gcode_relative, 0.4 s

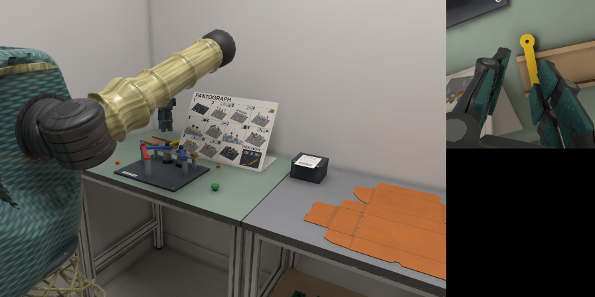R 817 55 121, 0 -1 -100, 66 75 -1, 34. Base. Camera -446 -786 563, 86 37 -34, 41 -91 3

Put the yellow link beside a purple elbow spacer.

G91 G1 X65.4 Y-2.4 Z-33.2 A0.3 B0.3 C25.8 S34.2
